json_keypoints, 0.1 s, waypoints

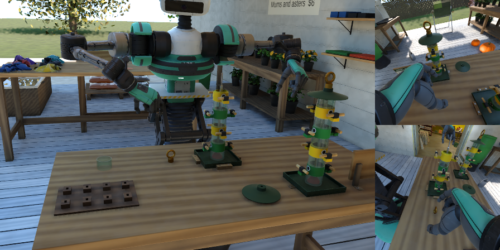R 402 -221 203, -41 13 -90, 31 95 0, 47, tips 15 4 124, 16 89 125, 7 44 74, -10 40 66, -21 39 59. L 480 297 280, 8 -44 -90, -98 -19 0, 47, tips 15 -5 124, 15 -89 126, 6 -44 74, -10 -40 66, -21 -39 59. Base. Camera 1602 -411 546, -92 26 -31, 26 96 3
{"right": {"points": [450.5, -237.1, 311.6, 391.5, -252.8, 203.0, 412.0, -189.1, 203.3], "thumb": [15.0, 4.3, 124.1], "index": [15.5, 88.6, 125.3], "middle": [6.5, 43.7, 73.8], "ring": [-10.1, 39.9, 65.9], "little": [-21.1, 39.4, 59.5]}, "left": {"points": [469.4, 349.0, 387.8, 446.9, 290.4, 280.2, 512.2, 302.9, 280.3], "thumb": [15.3, -4.6, 124.4], "index": [15.1, -88.6, 125.7], "middle": [6.2, -43.6, 73.9], "ring": [-10.0, -40.3, 66.0], "little": [-21.1, -39.2, 59.2]}, "base": [0.0, 0.0, 0.000]}

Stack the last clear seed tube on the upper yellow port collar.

{"right": {"points": [455.5, -267.1, 290.2, 397.0, -283.7, 181.2, 417.8, -218.7, 181.6], "thumb": [14.9, 3.3, 124.1], "index": [14.5, 90.6, 125.3], "middle": [6.5, 43.8, 73.5], "ring": [-10.2, 39.8, 65.9], "little": [-21.1, 39.5, 59.3]}, "left": {"points": [469.3, 349.4, 387.5, 446.7, 290.8, 279.9, 512.5, 303.6, 280.0], "thumb": [15.3, -4.9, 124.4], "index": [15.1, -88.4, 125.7], "middle": [6.2, -43.8, 73.6], "ring": [-10.1, -40.3, 65.8], "little": [-20.8, -39.3, 59.3]}, "base": [-0.3, -0.9, 0.000]}
